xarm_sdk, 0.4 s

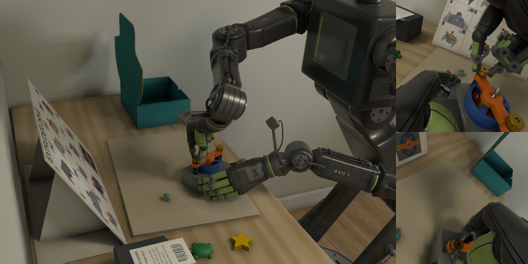R 480 42 910, 0 0 -100, 16 -99 0, 5, tips 15 33 124, 15 62 125, 7 45 62, -10 43 55, -22 42 51. L 424 50 848, 41 -74 -54, -88 -48 0, 96, tips 16 15 121, 23 -111 121, 6 -111 125, -11 -103 122, -28 -104 103. Base. Camera 827 994 1529, -30 -83 -48, -95 32 5
right.set_servo_cartesian([479.8, 42.5, 909.7, 179.9, -0.2, 9.3])
right.set_gripper_position(48)
right.move_thumb(15.1, 33.1, 124.0)
right.move_index(15.3, 61.8, 125.5)
right.move_middle(6.7, 45.2, 62.1)
right.move_ring(-10.0, 43.3, 55.5)
right.move_little(-21.8, 41.9, 50.7)
left.set_servo_cartesian([424.0, 49.9, 848.3, -179.7, -57.6, -61.4])
left.set_gripper_position(850)
left.move_thumb(16.1, 14.8, 121.0)
left.move_index(22.6, -111.1, 120.6)
left.move_middle(6.1, -110.5, 124.7)
left.move_ring(-11.2, -102.8, 122.1)
left.move_little(-28.1, -103.5, 102.7)
base.move(0.0, 0.0, 0.0)

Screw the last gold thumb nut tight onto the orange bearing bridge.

right.set_servo_cartesian([480.3, 42.8, 910.8, 180.0, 0.2, 9.3])
right.set_gripper_position(108)
right.move_thumb(15.6, 27.3, 124.2)
right.move_index(15.1, 66.8, 125.9)
right.move_ring(-10.3, 42.8, 55.6)
right.move_little(-21.4, 41.8, 51.1)
left.set_servo_cartesian([423.3, 49.9, 848.0, -180.0, -57.6, -61.2])
left.move_thumb(13.2, 3.7, 122.9)
left.move_index(20.3, -95.8, 124.7)
left.move_middle(5.9, -98.2, 126.4)
left.move_ring(-11.0, -102.4, 122.2)
